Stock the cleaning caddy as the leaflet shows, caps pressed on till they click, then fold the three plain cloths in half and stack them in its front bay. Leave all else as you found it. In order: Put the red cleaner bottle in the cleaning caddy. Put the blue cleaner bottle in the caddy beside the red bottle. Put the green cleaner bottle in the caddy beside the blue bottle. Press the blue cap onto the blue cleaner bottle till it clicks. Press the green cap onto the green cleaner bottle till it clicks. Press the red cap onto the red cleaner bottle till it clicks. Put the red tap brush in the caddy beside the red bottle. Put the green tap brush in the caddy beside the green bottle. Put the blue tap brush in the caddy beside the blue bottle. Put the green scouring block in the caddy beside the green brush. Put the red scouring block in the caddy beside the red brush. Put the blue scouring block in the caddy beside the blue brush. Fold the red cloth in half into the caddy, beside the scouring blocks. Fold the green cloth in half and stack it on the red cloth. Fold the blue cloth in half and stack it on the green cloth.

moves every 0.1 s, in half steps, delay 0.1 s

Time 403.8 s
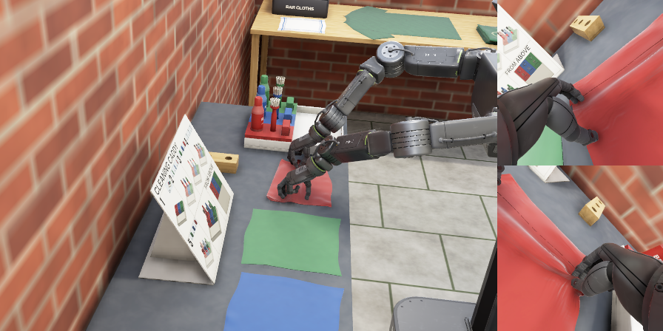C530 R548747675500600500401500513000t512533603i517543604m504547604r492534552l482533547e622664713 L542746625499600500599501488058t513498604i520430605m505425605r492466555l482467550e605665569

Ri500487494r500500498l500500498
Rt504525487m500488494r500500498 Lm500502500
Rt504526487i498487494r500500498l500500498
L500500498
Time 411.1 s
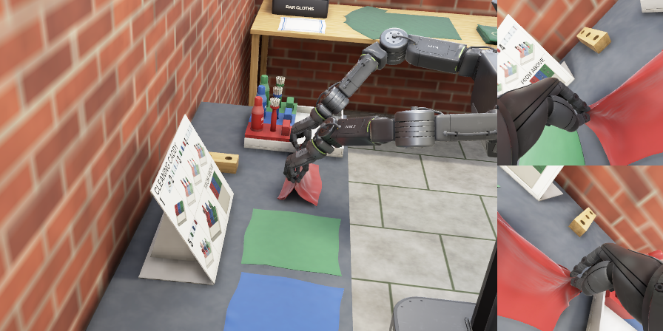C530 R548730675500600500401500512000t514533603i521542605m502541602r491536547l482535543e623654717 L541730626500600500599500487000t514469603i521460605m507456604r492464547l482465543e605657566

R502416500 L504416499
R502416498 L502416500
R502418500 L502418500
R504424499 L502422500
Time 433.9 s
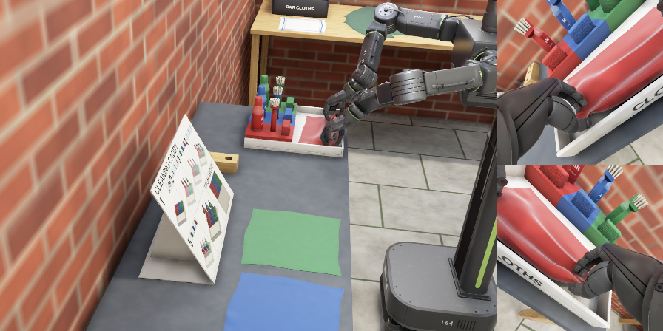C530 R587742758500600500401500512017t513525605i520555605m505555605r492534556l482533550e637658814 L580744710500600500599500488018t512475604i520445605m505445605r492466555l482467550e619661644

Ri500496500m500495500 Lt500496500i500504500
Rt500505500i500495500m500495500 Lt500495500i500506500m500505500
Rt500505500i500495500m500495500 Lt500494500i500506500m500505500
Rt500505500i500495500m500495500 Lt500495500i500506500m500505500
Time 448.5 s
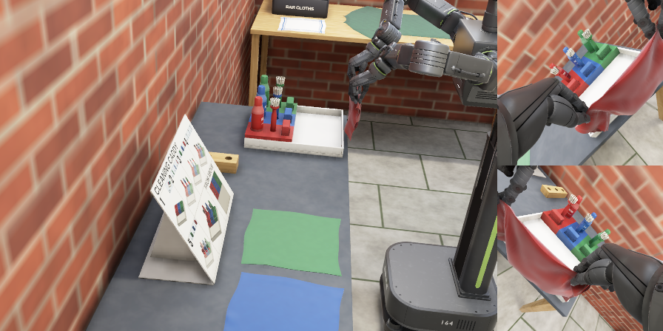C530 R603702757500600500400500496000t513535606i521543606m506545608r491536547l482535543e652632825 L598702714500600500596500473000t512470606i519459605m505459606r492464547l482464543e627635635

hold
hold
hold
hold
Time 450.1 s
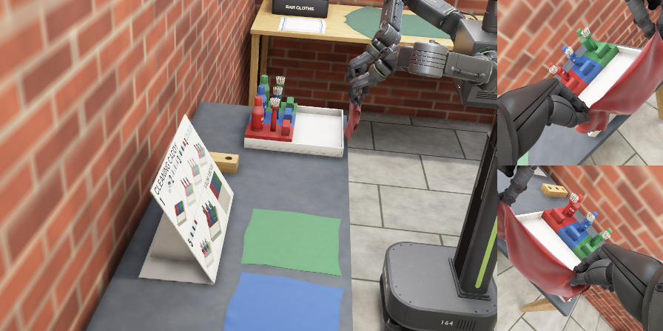C530 R604704757500600500400500496000t513535606i521543606m506545608r491536547l482535543e651633825 L598705714500600500596500473000t512470606i519459605m505459606r492464547l482464543e626637635

R507560497e480532490 L505560497
R501560496 L502560498
R497560497500500500500 L496560499
R488560499502500502500 L488558499501502504500
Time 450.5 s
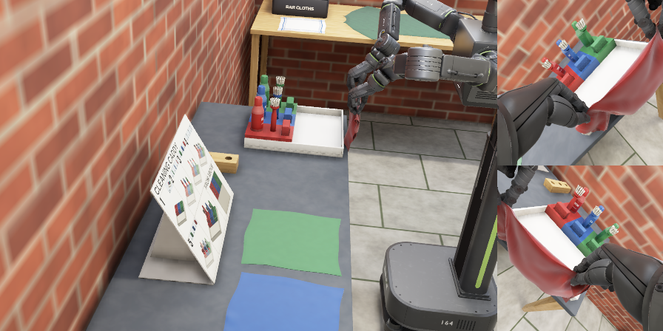C530 R604714756500600499400500496000t513535606i521543606m506545608r491536547l482535543e648638824 L598714714500600500596500473000t512470606i519459605m505459606r492464547l482464543e624641636

R479556502501500504500 L479556502501502506500
R471550504500500508500 L471550502500500508500
R464544505500500508500 L464544505502500509500
R458538505502500511500 L458538505502500511500
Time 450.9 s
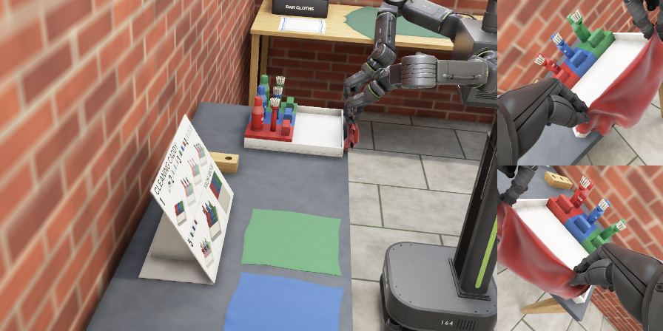C530 R601723756499600500400499496000t513535606i521543606m506545608r491536547l482535543e644644822 L595723714498600500596502472000t512470606i519459605m505459606r492464547l482464543e622647638

R454534507502500511500e483526484 L452534506502500511500e490526518
R450530506501500513500e483524482 L450528506501500513500e490522518
R447526507501500515500 L448524505501500513500e490520518
R447522507501500515500 L447520507501500515500e492522517
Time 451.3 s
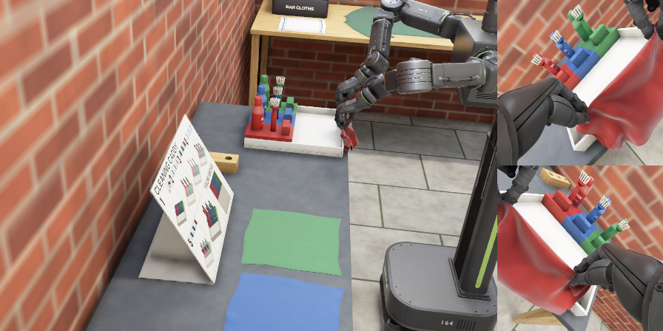C530 R593729757494600501400494496000t513535606i521543606m506545608r491536547l482535543e642649820 L588729715493600501596507472000t512470606i519459605m505459606r492464547l482464543e621652640

R447518509501500515500 L445518507503500515500e492526517
R445516509501500515500 L445518507503500515500e492522519
R443514508503500515500 L443514506503500515500e492524519
R443516506503500515500 L445514507503500515500e492524521
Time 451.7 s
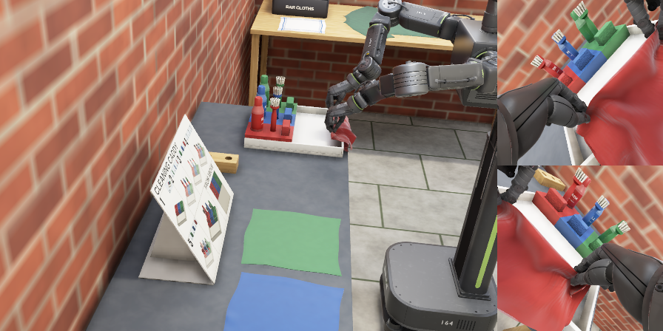C530 R584732759486599501401486496000t513535606i521543606m506545608r491536547l482535543e640652818 L578732716486599502595514472000t512470606i519459605m505459606r492464547l482464543e619655643

R445518507503500515500 L445518509503500515500
R445518507501500516500 L445518507503500515500
R447520507501500516500 L447520507501500515500
R449524508501500515500 L447522507501500515500
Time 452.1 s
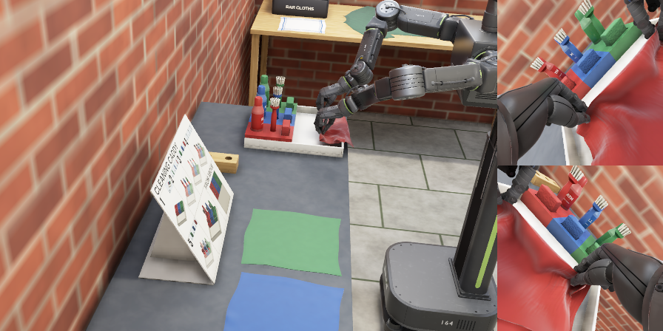C530 R575735760479598503402479496000t513535606i521543606m506545608r491536547l482535543e638656816 L569735717478598503594522473000t512470606i519459605m506459606r492464547l482464543e618659646

R450526506501500515500e488536477 L449526508501500515500
R452526506501500515500e487532475 L452526506503500515500
R458524507501500513500e487532475 L458526505503500513500
R468522506502500511500 L467522503502500511500
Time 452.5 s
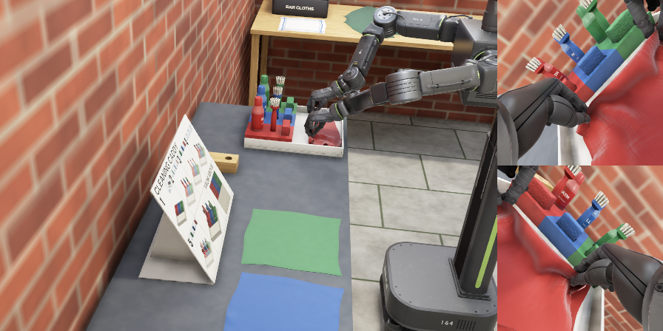C530 R566739761471596503404472496000t513535606i521542606m506545608r491536547l482535543e637662813 L560738718471596503592528473000t512470606i519459605m506459606r492464547l482464543e617663649

R477514503 L475514503500500508500
R487510501501500506500 L487508503501500506500
hold
L498500500
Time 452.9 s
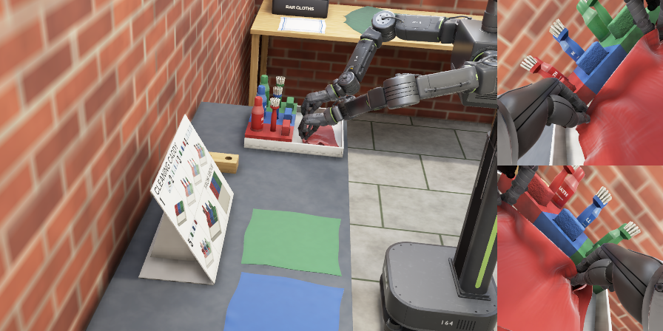C530 R561742761467594504406467496000t513535606i521542606m506545608r491536547l482535543e636665811 L555741719467594504590533473000t512470606i519459605m506458606r492464547l482464543e617668651

hold
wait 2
Rt504535482 Li496515493m498515490
Rt502525489i496490496m498487492r500500501l500500501 Lt503474489i498508496m499509494r500500501l500501501
Rt500504497i499505500m499501496r500499503l501499505 Lt501493496i501495500m500496498r500501503l501503503
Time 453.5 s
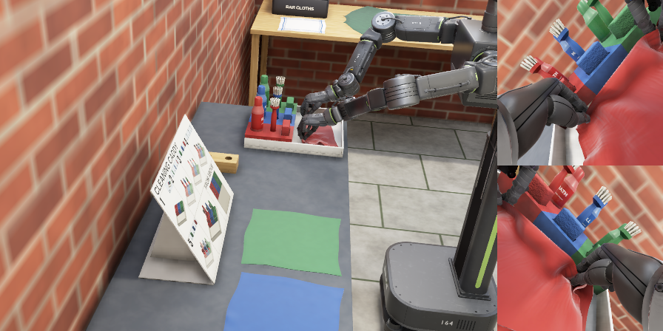C530 R561742761466594504406466496000t513535606i521542606m506545608r491536547l482535543e636666811 L555742719466594504590534473000t512470606i519459605m505458606r492464547l482464543e617668651

Rt499490499i499509500m499510498r501498507l500499504 Lt500506499i501486501m500486500r500502507l500501505
Rt499487498i500513500m498512498r500499504l501498506 Lt500509499i500485500m499486499l500501504
R500498500t499484499i499513499m499511499 Lt500511500i500487500m498488500
Rt500492500i499507500m500505500r500500502 Lt500506500i500494500m499495500l500500501
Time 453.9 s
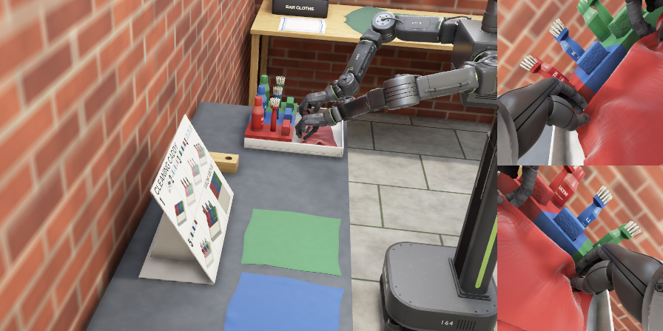C530 R561742761466594504406466496009t513529605i520550606m505552605r492534552l482533547e636666811 L555742719466594504590534473011t513472604i520449606m506448605r492466553l482466547e617668651

Rt500498500i499502499m500501500l500500501 Lt500502500i500499500m500499500r500500502l500500501
Ri500499500 Ll500500501
Rm500499500r500500502 Lm500501500l500500501
Lt500499500
Rt500501500 Ll501500501
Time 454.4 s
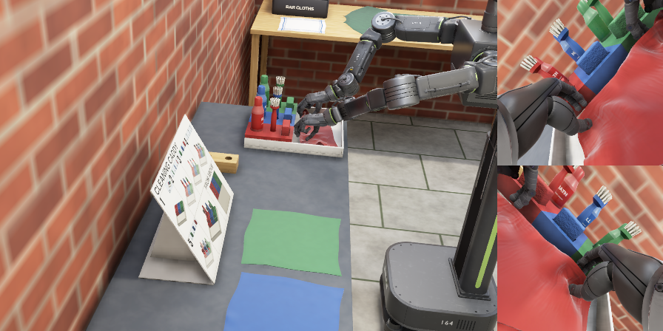C530 R561742761466594504406466496022t513522604i520557605m505557605r492534555l482532550e636666811 L555742719466594504590534473022t513478604i520444605m505443605r492466556l481467549e617668651

Rt501506499i500497499m500498499r500500499l500500499
Rt501510498i499495499m500496499r500500497l501500498
Rt500499500i501500500m500500501r499500500l501500500 Ll500501501
Ri500502501m500501501r500500501l500500501
hold
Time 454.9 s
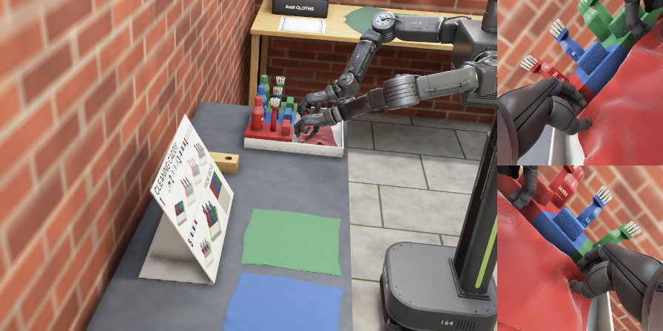C530 R561742761466594504406466496012t513529603i519553605m505554604r492534554l482532549e636666811 L555742719466594504590534473021t513477604i520444605m505444605r492466556l482467550e617668651

Ri500501500
hold
R504492501500500498500 L504492501500500498500
R504482501501502496500 L506484499499500496500e497480503
R508468502499502494500 L509470498499500494500
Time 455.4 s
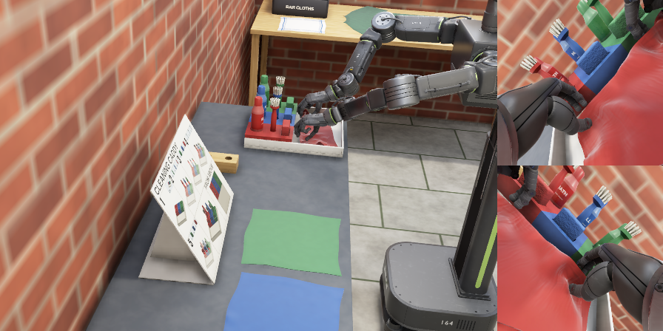C530 R561742761466594504406467496021t513523604i520556605m505556605r492534555l482532550e636666811 L555742719466594504590534473021t513477604i520444605m505444605r492466556l482468550e617668651

R512456501498502489500 L513456497498500489500
R516454501497502485500 L517454495499498485500
R520460502498504481500 L522460494498496481500
R526470503496506479500 L524472491499492477500
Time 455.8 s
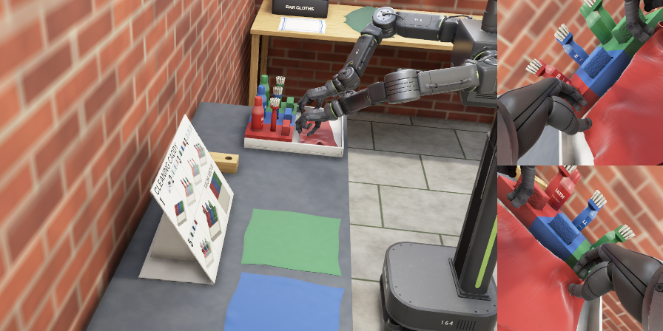C530 R562737762471596504404471497021t513523604i520556605m505556605r492534555l482532550e636660812 L556736718471596504592529473021t513477604i520444605m505444605r492466556l482468550e617662650

R532478505497508477500 L527480489497492475500
R534484503495508474500e506480509 L532484486497490475500e500466502
R536486504495510474500e506484509 L533488487497492475500e502466498
R536490504495508474500 L534490485497490475500e502468498
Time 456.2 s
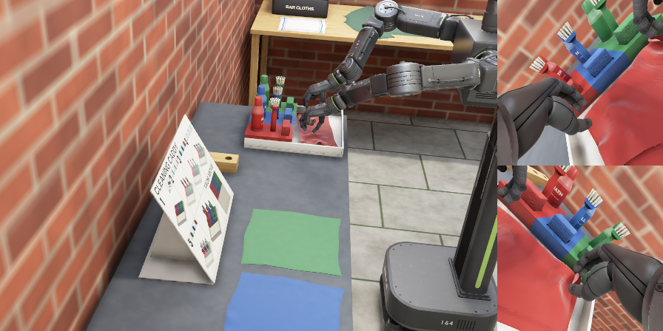C530 R566733762483598503402483501021t513523604i520556605m505556605r492534555l482532550e637655813 L561733717483598502596517476021t513477604i520444605m505444605r492466556l482468550e617657649

R534490505497508477500 L532490486497492475500
R530492504496508481500 L527492489498492479500
R524494503497506483500 L522494490499494484500
R516496501
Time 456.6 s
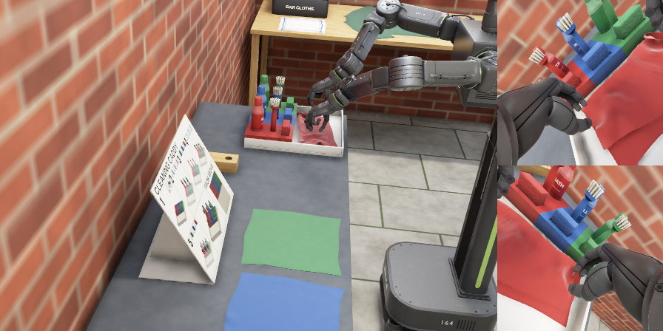C530 R572732763495600501400495506021t513523604i520556605m505556605r492534555l482532550e638652815 L566732715496600500598504481021t513477604i520444605m505444605r492466556l482468550e618652649

R510496500
L504498499498500498500
hold
hold
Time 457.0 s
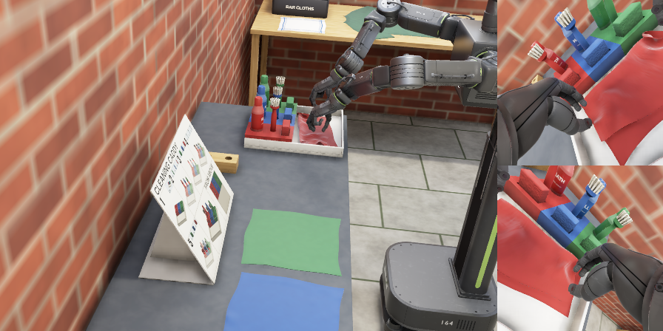C530 R574731763500600500400500507021t513523604i520556605m505556605r492534555l482532550e638651815 L567731714500600500598500483021t513477604i520444605m505444605r492466556l482468550e618651648

hold
R502500500m500499500 L504500499i500501500
R503506503499502496500t500504500i500496500m500495500 L508506500499498496500t500496500i500505500m500505500
R505514503498504491500 L513512499500496492500
R505520505499506485500i500496500m500495500 L515520499499494485500t500496500i500506500m500505500
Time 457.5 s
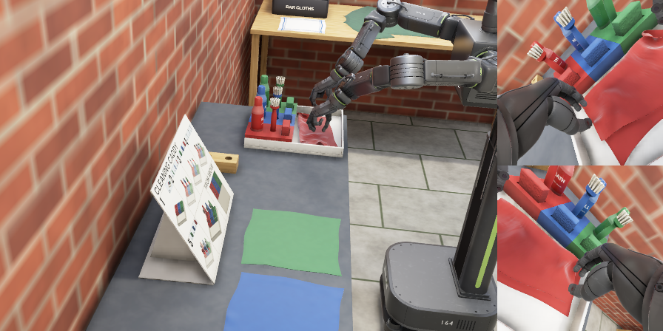C530 R574731763500600500400500508020t513523604i520555605m505555605r492534555l482532550e638651815 L568731714500600500598500483020t513477604i520445606m505444605r492466556l482468550e618651648

R507526506497506483500t500503500i500495500m500495500 L517524497499494484500t500496500i500505500m500505500
R505528507499506485500t500503500 L517528497497494485500t500496500
R507530506499504487500i500496500 L515528497497494487500t500496500
R505530505498504489500t500503501 L513530499498496489500t500494498i499504498m500503498r500500499l500500499
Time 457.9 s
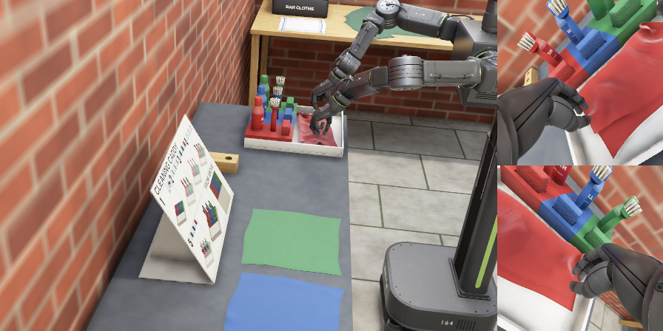C530 R575735764509600499401509511009t513528604i520550605m505548606r492534555l482532550e637653814 L570735713508600499599492486008t513472604i520451606m505451605r492466556l482468550e617653649

R505530503t500502500m500498499 L511530498500496492500t500499500i500501500m500501500r500500499l501500500
R503528503499502496500t501511496i499494498m500494497r500500498l501501498 L506528499t500495498i500503499m500503499l500500499e495516515
R504528501t500503499i500499499m500499499r499500500l501500500 L504526499t501490496i499505498m500505498r500500498l501499498
R502522500t500499501i500501501m500502501r500500501 L504520499t502484493i498508496m500508496r500500497l501500498
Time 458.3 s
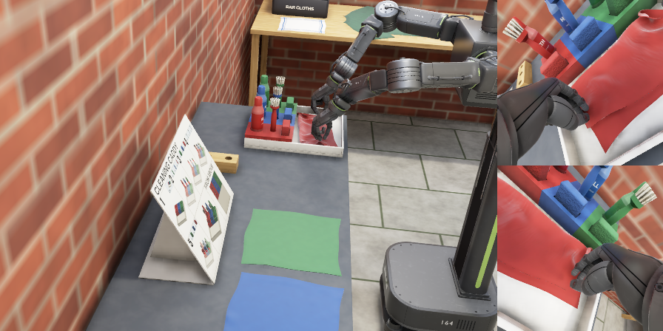C530 R575740765513599498402513512002t513532604i520547605m505546604r492534555l482533550e637656813 L572740713513599499598486488002t513468604i520454605m505453605r492466555l482468550e617655651

R502518500i500503501r500500501l500500501 L502516498t499504502i500497501m500498501r500500501l500500501
R504510499 L504508499m500496502
R508504500 L508504500r500500502
R512500501 L513500499
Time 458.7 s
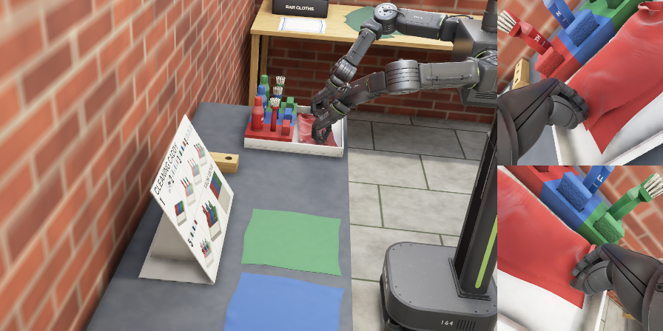C530 R575743765514599498402514512004t513531605i520547605m505547605r492534556l482533550e636658812 L572743713514599499598486488000t513466603i519454605m505454604r492466555l482467549e616657652

R516498501 L516500499
R518498502 L521498498
R520498502 L523498499
R518500502 L520498500
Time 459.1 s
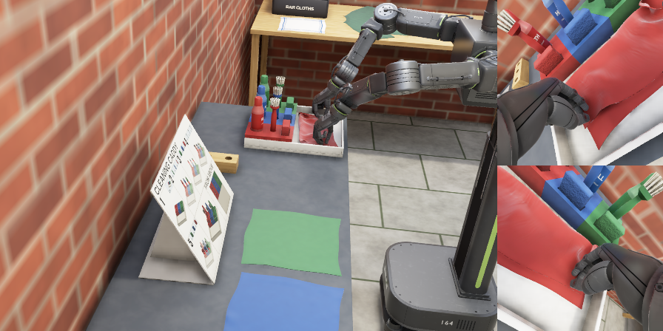C530 R577744765513599498402514512004t513531605i520547605m505548605r492534555l482533550e637658813 L574743713514599499598486488003t512469604i519452605m505453605r492466555l482467550e617657651

R516500501 L516498499
L512500501
R508498500
hold
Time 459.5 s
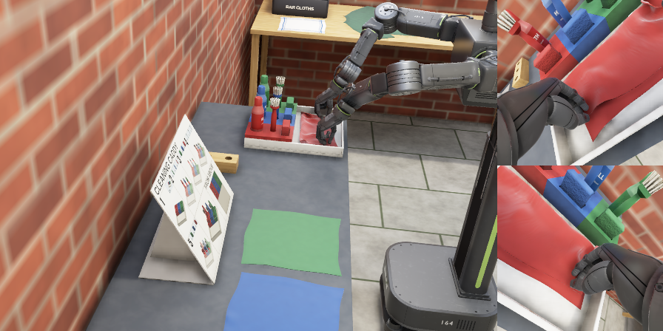C530 R579744765513599498402514512004t513531605i520547605m505548605r492534555l482533550e638658815 L576743713514599499598486488003t512469604i519452605m505453605r492466555l482467550e617657650

hold
hold
R502490500e497490495 L502490500e499502504
R502484500 L502482500e499490504
R502482498 L502482498
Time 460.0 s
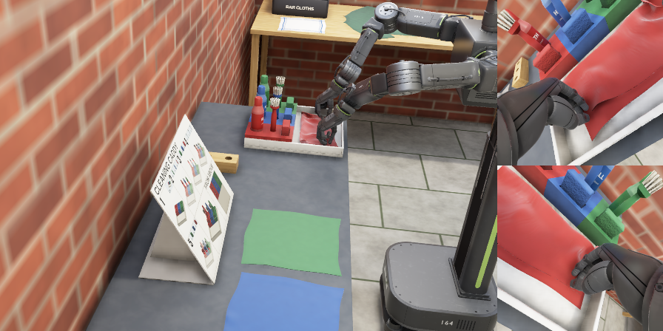C530 R580743765514599498402514512004t513531605i520547605m505548605r492534555l482533550e638657815 L576743713514599499598486488003t512469604i519452605m505453605r492466555l482467550e617657650

hold
hold
R502498500
L502498500
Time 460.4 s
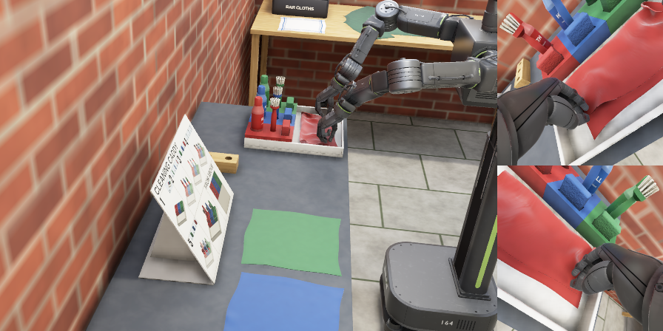C530 R580741765514599498402514512004t513531605i520547605m505548605r492534555l482533550e638656815 L577741713514599499598486488003t512469604i519452605m505453605r492466555l482467550e617655650

hold
R502496500t500498500i500502500m500502500 Lt501503500i500497500m500497500
R500486500t500492500i500508500m500508500 L504494499499500504500t501509500i500492500m500492500
R498476500t500487500i500513500m500513500 L506492499500500508500t500514500i500487500m500486500
R495466497502500502500t500484500i500516500m500516500 L509490498501500513500t500512500i500489500
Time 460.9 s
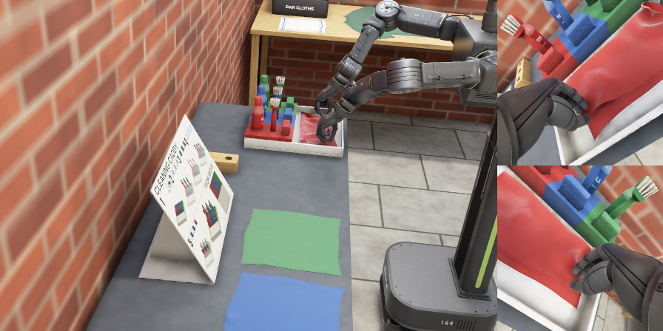C530 R580740765514599498402514512012t513527605i520552605m505552605r492534555l482533550e638655815 L577741713513599499598487488013t513473605i519448605m505448605r492466555l482467550e617655650

R491462496501500504500 L509492498501502515500
R482460496502500509500 L511494498501502515500
R476462497502500511500 L509498498501502515500
R474466497501500513500 L508502500501500515500
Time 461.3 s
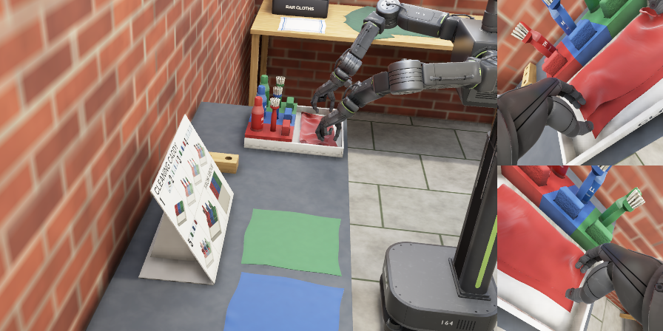C530 R577735765511599499401511512039t513513605i520565605m505565605r492534555l482533550e638653815 L577740713505600499599494487031t513483604i520439605m505438605r492466555l482467550e618655648

R475470495501500513500 L508504500501500515500
R475474495501500513500 L508506500502500511500
R477478495502500511500 L506510499
R480484496502500509500 L504512499
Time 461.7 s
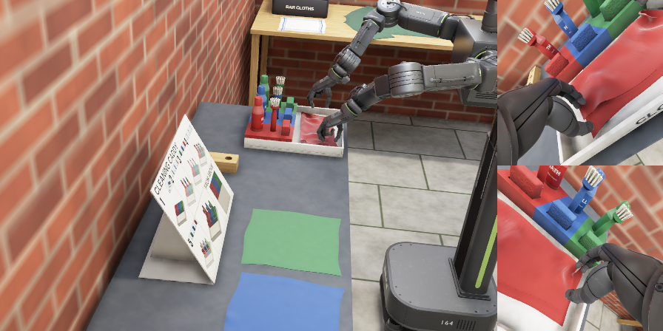C530 R573730764504600499401505512040t513513605i520565605m505566605r492534555l482533550e638651815 L578740713499600500599501487032t513483604i520439605m505438605r492466555l482467550e618657647

R486488499502500509500e494492489 L502514498
R492492500e497492493
Re497494493
L502500500e497496505
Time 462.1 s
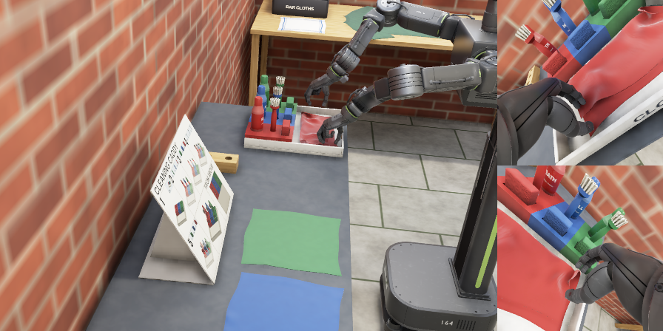C530 R570729764500600500401500512040t513513605i520565605m505566605r492534555l482533550e637650813 L578743713498600500599502487032t513483604i520439605m505438605r492466555l482467550e618658647

hold
hold
hold
hold
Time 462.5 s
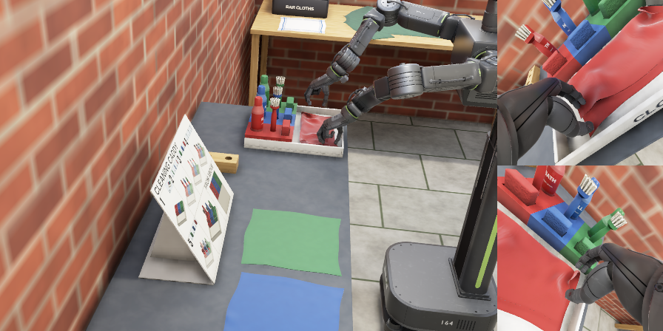C530 R570729764500600500401500512040t513513605i520565605m505566605r492534555l482533550e637650813 L578743713498600500599502487032t513483604i520439605m505438605r492466555l482467550e618658647

L502500500
L502502500
hold
L502502500
L502502498
L502502498
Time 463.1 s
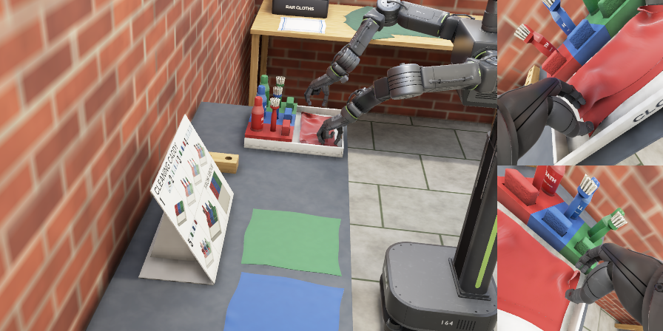C530 R570729764500600500401500512040t513513605i520565605m505566605r492534555l482533550e637650813 L578743713498600500599502487032t513483604i520439605m505438605r492466555l482467550e618658648

L502502498
L502502500
L502502500
hold
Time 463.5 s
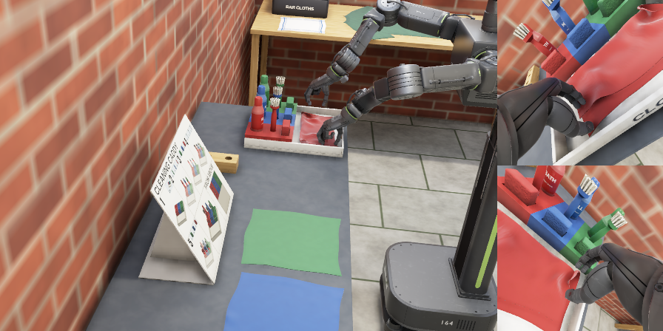C530 R570729764500600500401500512040t513513605i520565605m505566605r492534555l482533550e637650813 L578744713498600500599502487032t513483604i520439605m505438605r492466555l482467550e618659648

hold
hold
Li501499500
hold
L502502500
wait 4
Lt500494500i500505500m500505500
Lt500489500i500511500m500511500
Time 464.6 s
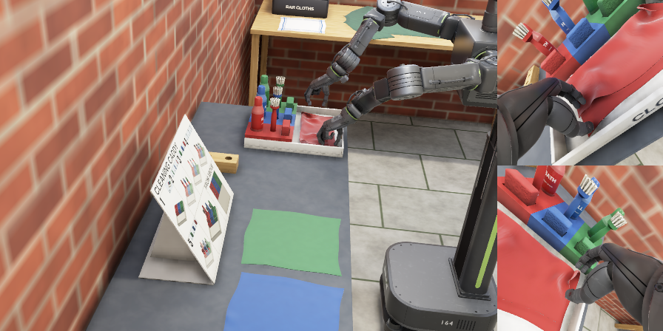C530 R570729764500600501401500512040t513513605i520565605m505566605r492534555l482533550e637650813 L578744713498600500599502487032t513483604i520439605m505438605r492466555l482467550e618659648

Lt500488500i500511500m500511500
L502502498t501489498i499505499m500504499r500500499l500500499
Lt502478492i498511496m499509496r500500498l501500498
L502502498t503470486i497515494m499513493
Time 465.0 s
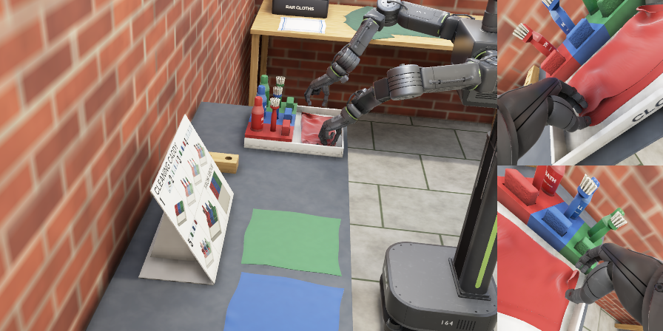C530 R570729764500600500401500512040t513513605i520565605m505566605r492534555l482533550e637650813 L578744713498600500599502487012t513472604i520448605m505448604r492466555l482467550e618659648

Lt503476489m499512495r500500497l501499498
Lt502484492i499510497m500508497l501500498
Lr500500498
Lt502486493r500500498l500500498
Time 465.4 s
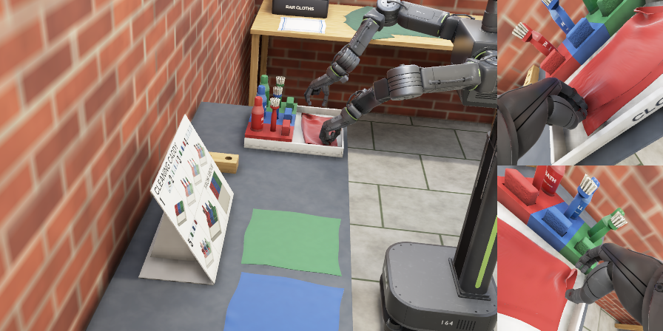C530 R570729764500600500401500512040t513513605i520565605m505566605r492534555l482533550e637650813 L578744713498600500599502487000t513461601i519452604m504455602r492466552l483467547e618659648

L502502500t501489495i498508497m500505498r500500498l500500498
Lt501494498i498506499m500503500r500500498
Lt500498499i499504499m500501500r500500498l500500498
Lt500500501i500503500m500500501r500499498
L502502498t500501501i500502500l500499499
Lt500503502i500501500m500499501
Lr500499501l500499501
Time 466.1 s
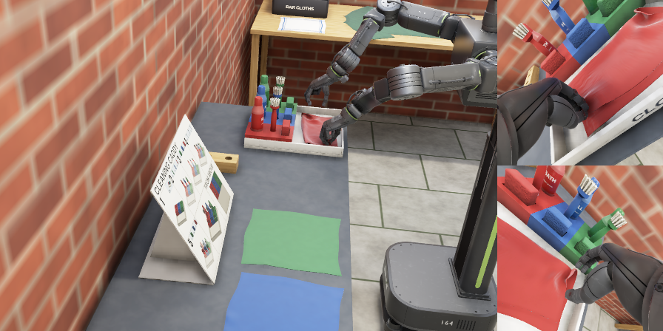C530 R570729764500600501401500512040t513513605i520565605m505566605r492534555l482533550e637650813 L578744713498600500599502487000t513463602i520453605m505454604r492466548l482466544e618659648

Lt500502501r500500502l500500502
Lt500502501r500500503l500500503
Li500499500
L502498500m501499501r500500503l500501502
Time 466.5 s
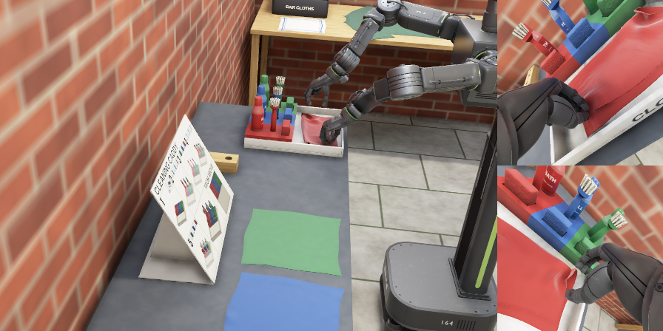C530 R570729764500600500401500512040t513513605i520565605m505566605r492534555l482533550e637650813 L578744713498600500599502487000t513466604i520454605m505454604r492466551l482466546e618659648

L502496498t500501500l500501502
L502494498
Lr500500501
hold
Ll501500501
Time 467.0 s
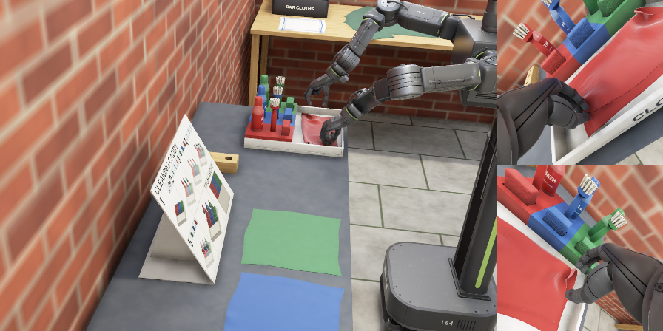C530 R570729764500600500401500512040t513513605i520565605m505566605r492534555l482533550e637650813 L578744713498600500599502487002t513467604i520453605m506453605r492466553l482467548e618659648

Lr500500501
L502498500
hold
Lt500502500i500498500m500498500
L502498500t500509501i501492501m500491501
L502496500t500517501i500484501m500484501r500501501l500500501
Lt500518500i500484500m500484500
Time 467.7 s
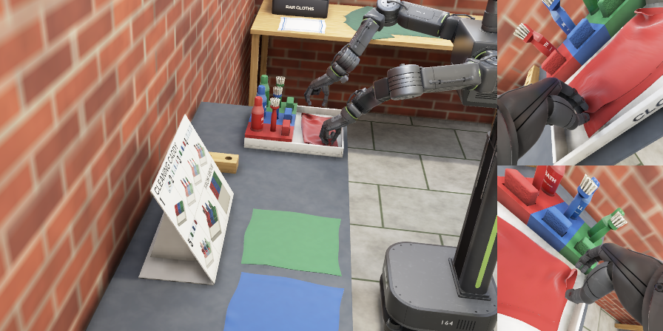C530 R570729764500600500401500512040t513513605i520565605m505566605r492534555l482533550e637650813 L578743713498600500599502487006t513469604i520451605m506451605r492466554l483467549e618659648

hold
hold
Lt500502500i500498500
hold
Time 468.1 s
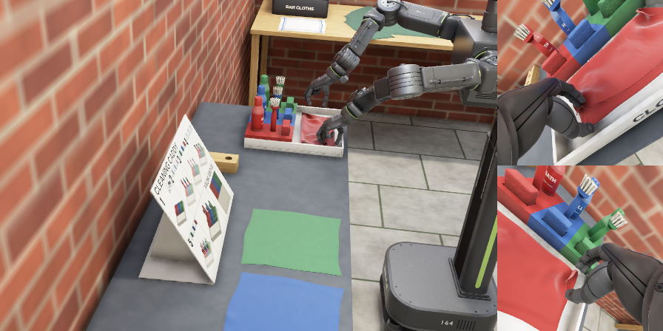C530 R570729764500600500401500512040t513513605i520565605m505566605r492534555l482533550e637650813 L578743713498600500599502487039t513486604i520435605m506435605r492467555l482467550e618658648

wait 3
L502496500
L502492500
L502486500
L500480500
